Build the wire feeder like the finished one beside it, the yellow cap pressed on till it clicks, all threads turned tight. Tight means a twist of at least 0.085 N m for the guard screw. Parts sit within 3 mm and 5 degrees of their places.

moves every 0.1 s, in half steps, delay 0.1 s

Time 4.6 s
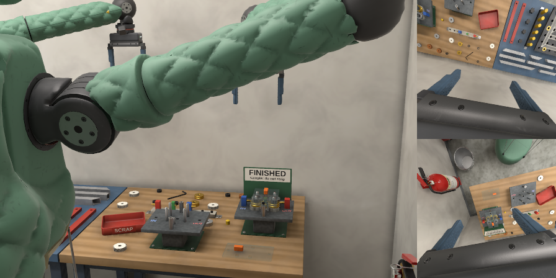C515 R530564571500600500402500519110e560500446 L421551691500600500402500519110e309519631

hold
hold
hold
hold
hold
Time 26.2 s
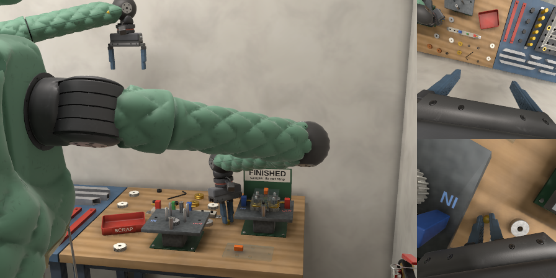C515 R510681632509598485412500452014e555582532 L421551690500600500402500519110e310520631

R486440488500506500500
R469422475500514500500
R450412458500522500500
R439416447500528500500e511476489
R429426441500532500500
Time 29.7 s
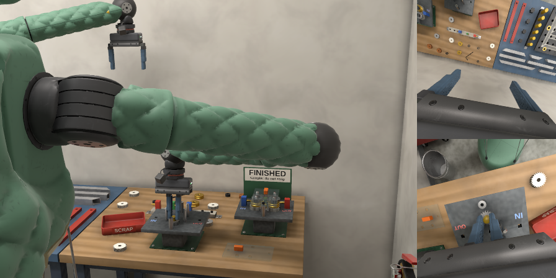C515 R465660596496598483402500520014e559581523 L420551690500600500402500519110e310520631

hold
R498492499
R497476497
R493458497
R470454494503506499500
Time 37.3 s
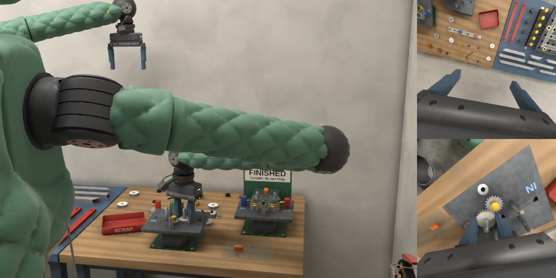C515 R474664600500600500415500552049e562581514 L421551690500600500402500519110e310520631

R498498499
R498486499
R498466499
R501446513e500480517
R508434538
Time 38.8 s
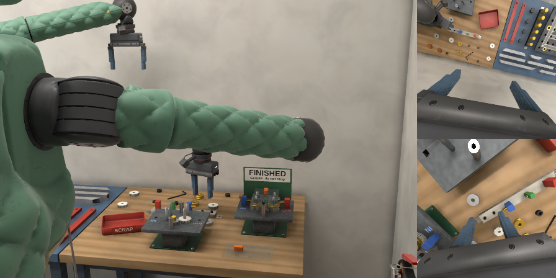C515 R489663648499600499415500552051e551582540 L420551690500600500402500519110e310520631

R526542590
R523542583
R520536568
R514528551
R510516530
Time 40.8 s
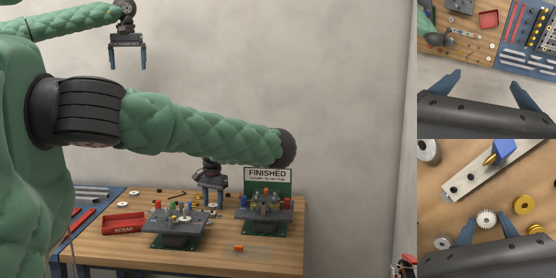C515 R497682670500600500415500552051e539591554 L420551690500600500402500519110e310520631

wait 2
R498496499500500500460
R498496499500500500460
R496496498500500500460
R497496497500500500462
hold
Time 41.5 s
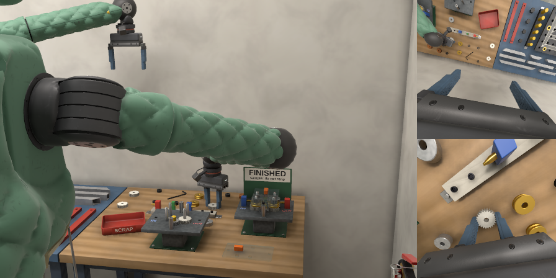C515 R497682670500600500415500552037e539591554 L421551690500600500402500519110e310520631

hold
R495486496500498500500
R492468488500496500500
R483448472501492498500
R471436449500486500500
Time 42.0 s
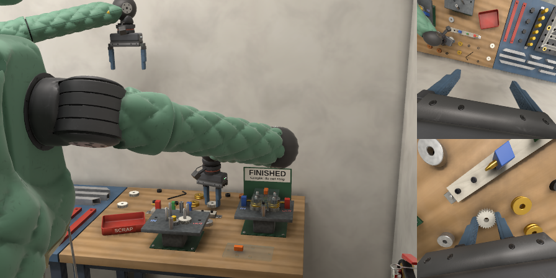C515 R495677667500600500413500550037e541588552 L421551690500600500402500519110e310520631

R461434430500480500500e525476476
R455434419500476500500e526476474
R452438416500476500500e523480475
R451444413497476501500e521484474
R451450413497474501500e518486477
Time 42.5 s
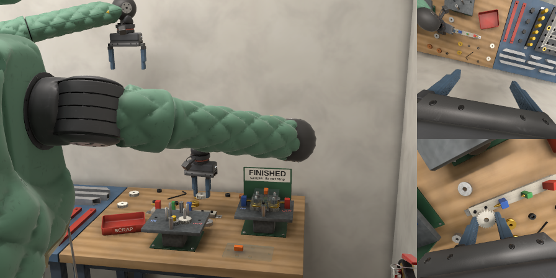C515 R484661648500600501405500532037e551581541 L420551690500600500402500519110e310520631

R450452411497472501500e518484477
R449456408498474499500
R447458407498474499500
R445462407497472501500
R447466403499470502500
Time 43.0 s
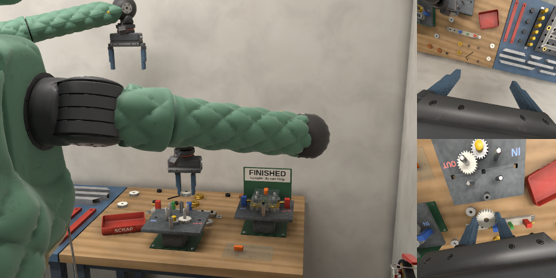C515 R472650625500600500400500508037e556577532 L421551690500600500402500519110e310520631

R447478407500472500500e508494486
R449490413498474499500
R456500426498478499500
R468512446497484501500
R479514466499490502500
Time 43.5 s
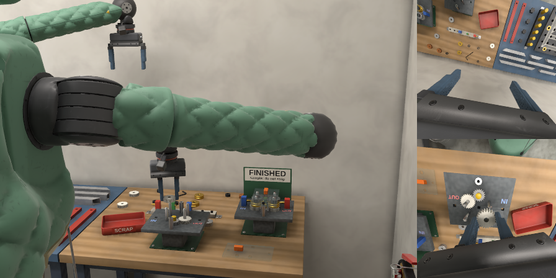C515 R460649605500600500401500487037e558576528 L420551690500600500402500519110e310520631

hold
R496500494
hold
hold
R498502499
R497508501501500498500
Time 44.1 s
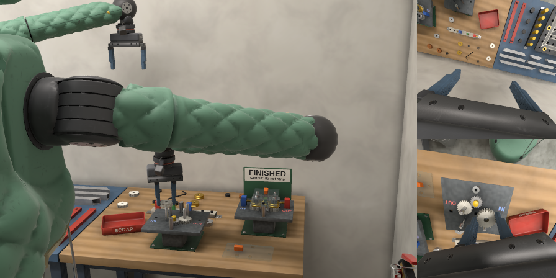C515 R459650603500600500401500485037e558577527 L421551690500600500402500519110e310520631

R497516501
R496520498
R496530498
R498538499
R499540497e492516510
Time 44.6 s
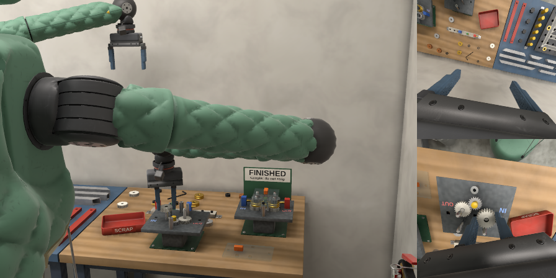C515 R459657603500600500401500485037e557581528 L421551690500600500402500519110e310520631

R499536497
R496524498
R497514497
hold
hold
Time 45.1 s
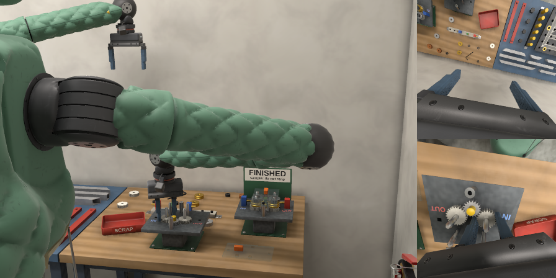C515 R459664603500600500401500485037e557583528 L421551690500600500402500519110e310520631

R499500497500500500514
hold
hold
R498496499
R498492499
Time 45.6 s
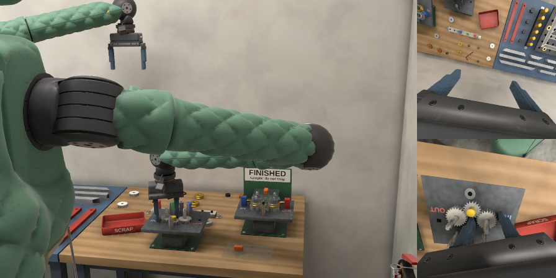C515 R459664603500600500401500485051e557583528 L421551690500600500402500519110e310520631

R496476498
R495456502
R485434516500502500500
R471422534500506500500
R456436556500508500500e467488571
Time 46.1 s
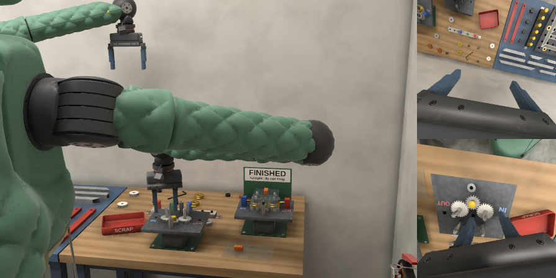C515 R457652607500600500401500487051e556579532 L421551690500600500402500519110e310520631

R445462573500510500500
R438484583500512500500
R435498586500512500500
R438512583501512498500
R439518581501512498500
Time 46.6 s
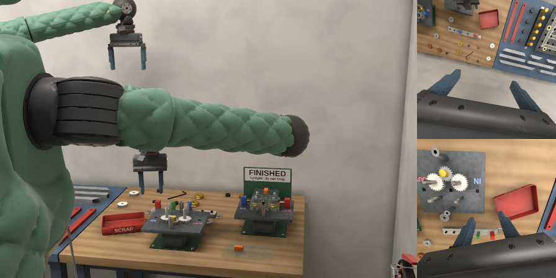C515 R442649628500600500400500497051e543582553 L420551691500600500402500519110e310520631

R440524579500510500500e427524578
R438526578502510501500e425524573
R439530581503512499500e420528571
R441534577503512499500e420528565
R441538577502510501500
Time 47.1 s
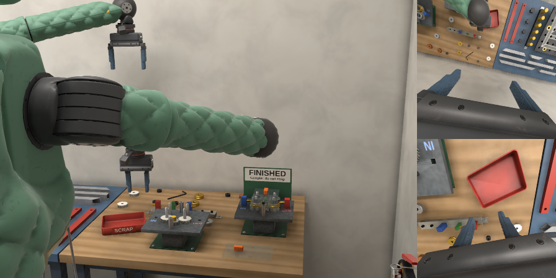C515 R427657650500600500400500507051e525588571 L420551690500600500402500519110e310520631

R443540578502510501500
R445540577502510501500
R443542576503510499500
R449540568501510498500
R452540560500508500500e411522544
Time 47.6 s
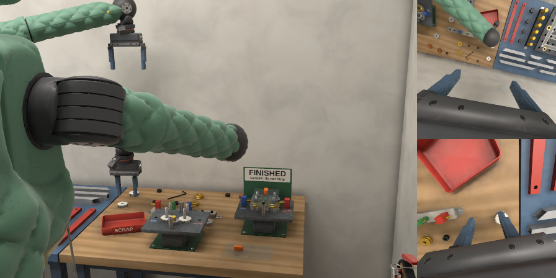C515 R413669670500600499401501516051e504594584 L420551690500600500402500519110e310519631

R463530548502506501500
R476522533503506499500
R490510515
hold
R501496498
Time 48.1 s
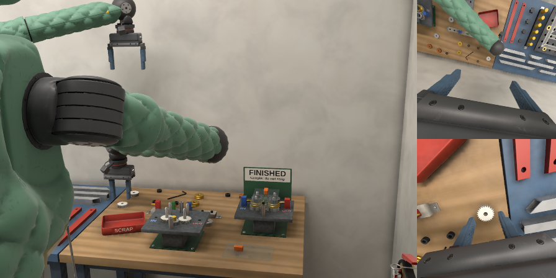C515 R408674678501600500402501520051e495596588 L420551690500600500402500519110e310519631

hold
hold
hold
R501498498
R503498499
hold
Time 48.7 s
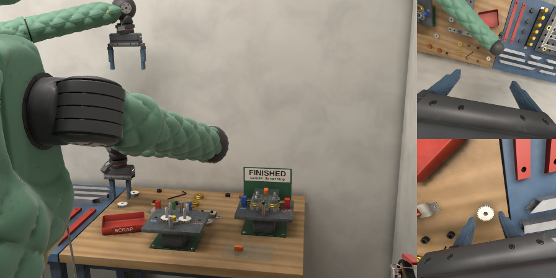C515 R408674678501600500402501520051e495596588 L420551690500600500402500519110e310519631

hold
hold
R502516496
R502534496
R502538496
R501526498
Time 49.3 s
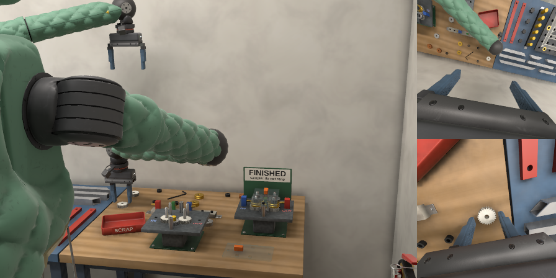C515 R408680678501600500402501520051e494599588 L420551690500600500402500519110e310519631

R499514497
hold
hold
hold
R501496498
R501496498500500500460
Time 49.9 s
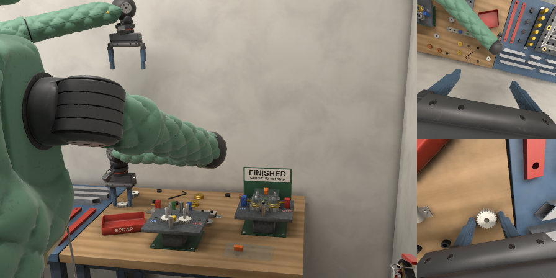C515 R408682678501600500402501520051e493600587 L420551690500600500402500519110e310519631

R501496498500500500460
R499498497500500500460
R499498497500500500490
R502494496500500500490
R509480489500500500490
R520464478e519486497
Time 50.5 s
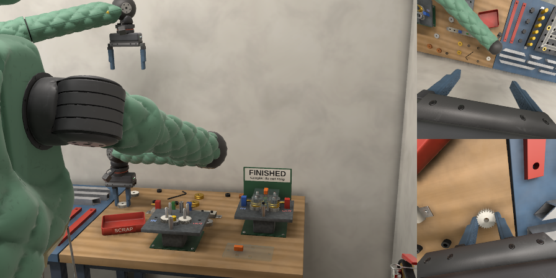C515 R409681677501600500402501520037e495600587 L420551690500600500402500519110e310519631

R541450458e548480483
R558442442e568480469
R572440430e582480458
R573444426e582478451
R574450424e577482449
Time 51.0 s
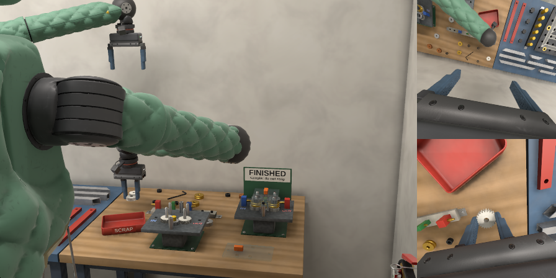C515 R424667663501600501402500520037e515593577 L420551690500600500402500519110e310519631

R574452424e576480445
R575454422e575478442
R574456424e572478439
R575458422e570478433
R577458421e570476429
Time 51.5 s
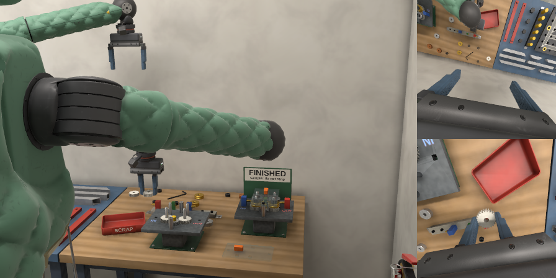C515 R443656643501600500402500520037e537586559 L421551690500600500402500519110e310520631

R577462421e564478427
R577466421e561478423
R578470419e562474415
R577478421e556476415
R576486423e550482414
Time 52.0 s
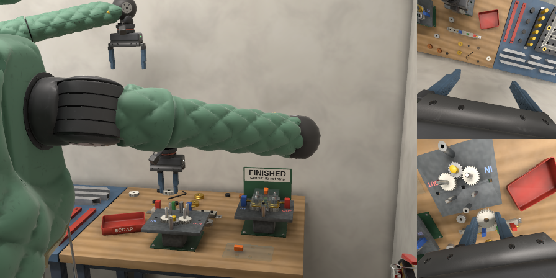C515 R464649622501600500402500520037e555578535 L421551690500600500402500519110e310520631

R566496432e539486425
R550508445500500500500e528490440
R535512462
R516510481
hold
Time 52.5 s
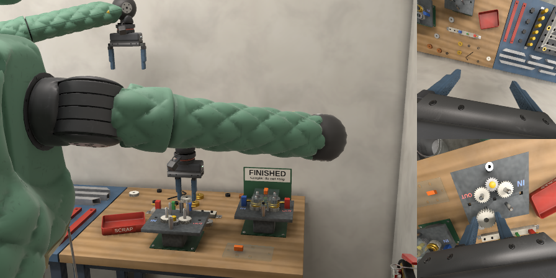C515 R476650610500600501402500520037e562575520 L421551690500600500402500519110e310520631

hold
hold
hold
hold
R497494497
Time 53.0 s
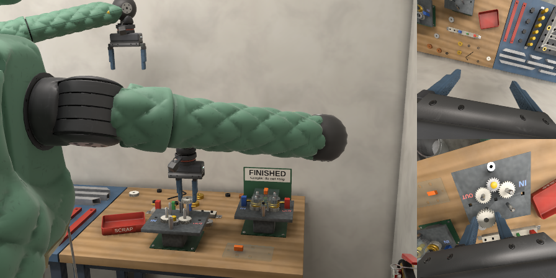C515 R476650610500600500402500520037e562575520 L421551690500600500402500519110e310520631

hold
hold
hold
R496502498
R496508498499500502500
R496514498
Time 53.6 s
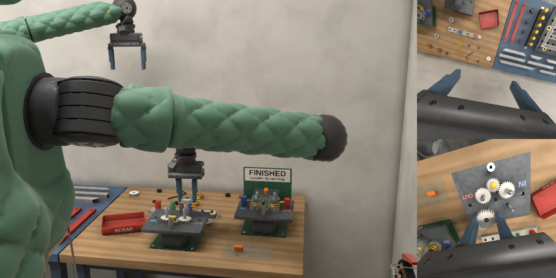C515 R476651610500600500402500520037e562575520 L420551690500600500402500519110e310520631

R499520497
R497530497
R497538497
R498542499
R498538499
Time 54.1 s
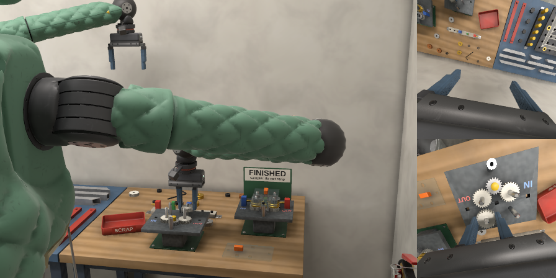C515 R476660610499600500402499520037e561579520 L421551690500600500402500519110e310520631

R497526497
R496512498
hold
hold
hold
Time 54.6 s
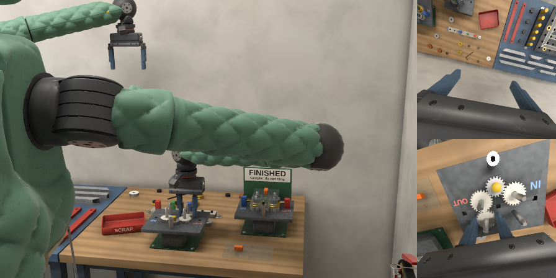C515 R476664610500600500402500520037e560581520 L420551690500600500402500519110e310520631

R499500497500500500514
hold
hold
hold
R498492499
R496474498
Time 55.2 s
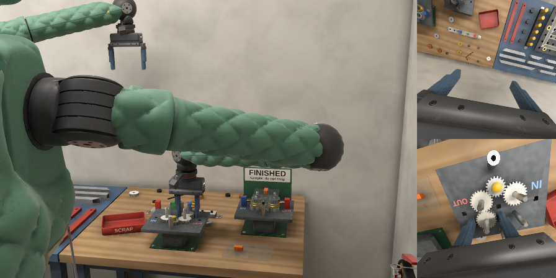C515 R476664610500600500402500520051e560581520 L421551690500600500402500519110e310520631

R496452498
R494430504e501476513
R487420516e495474528
R467448545
R447482573
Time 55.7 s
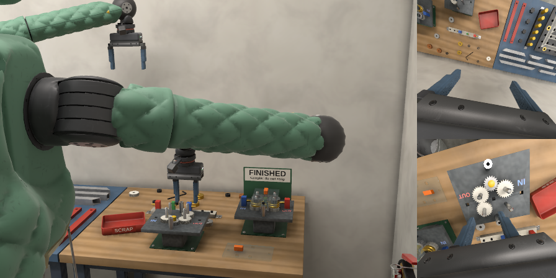C515 R473650614500600500402500520051e560576524 L420551690500600500402500519110e310520631

R438508589
R439514592
R441516588
R439514587e434522594
R438514585
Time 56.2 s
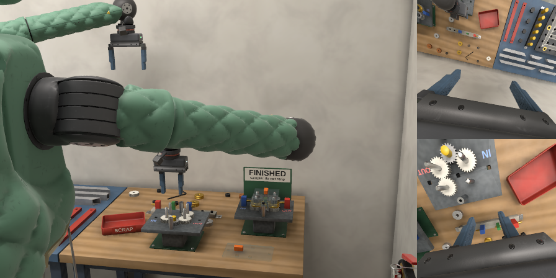C515 R459654638499600499402500520051e546582548 L421551691500600500402500519110e310520631

R440516586
R439520587
R441520586
R440520586e414518580
R441520588e410514578
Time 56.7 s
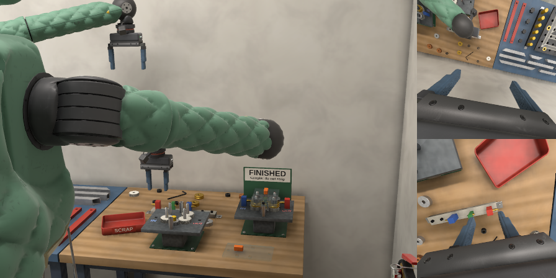C515 R443660661499600499402500520051e528587568 L420551690500600500402500519110e310520631

R441520588
R442520584
R441520582
R440522586
R441524586
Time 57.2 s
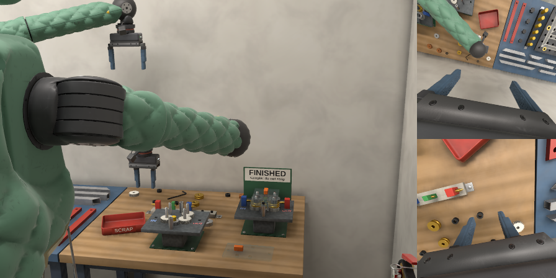C515 R429666684499600499402500520051e505590585 L420551690500600500402500519110e310519631

R441526586e373510563
R446526580
R452522571
R463520554
R475516535
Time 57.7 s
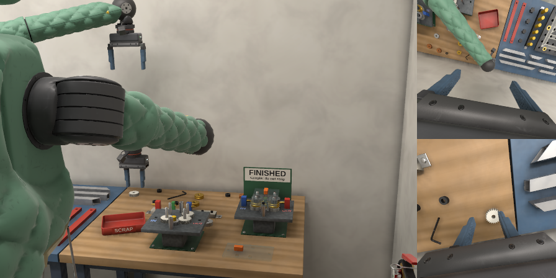C515 R416673704499600499402500520051e480592597 L420551691500600500402500519110e310519631

R489510517
hold
hold
hold
hold
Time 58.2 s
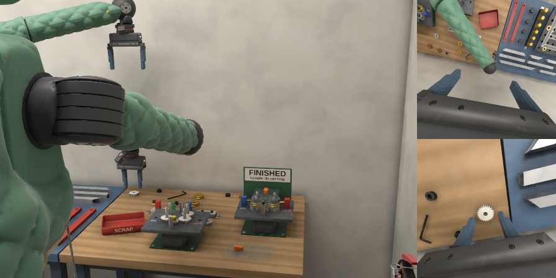C515 R414674707500600500402500520051e476592598 L420551690500600500402500519110e310519631

hold
R501516498
R503534497
R504538495
R503526497
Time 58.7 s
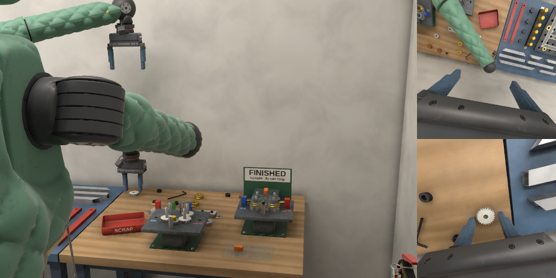C515 R415680707500600500402500520051e474595597 L420551690500600500402500519110e310519631

R501510498
hold
hold
R500496496500500500460
R500496496500500500460
R501496498500500500460
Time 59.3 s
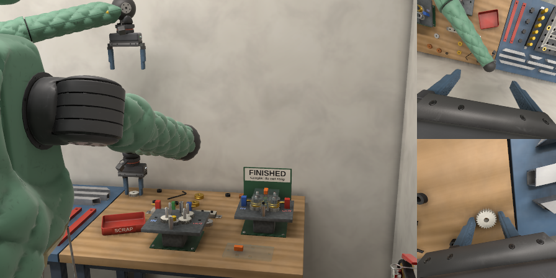C515 R415682707500600500402500520038e473596597 L420551690500600500402500519110e310519631

R501496498500500500490
R502494496500500500490
R506482485500500500490
R514466471e518490499
R528454447e555486488
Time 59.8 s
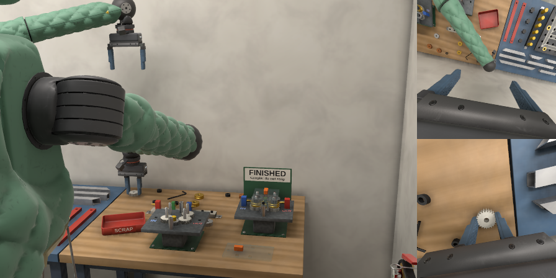C515 R416679704500600500402500520037e478595596 L420551691500600500402500519110e310519631

R536448426500500500500
R546450413
R548452407
R546456407
R547456405e581488455
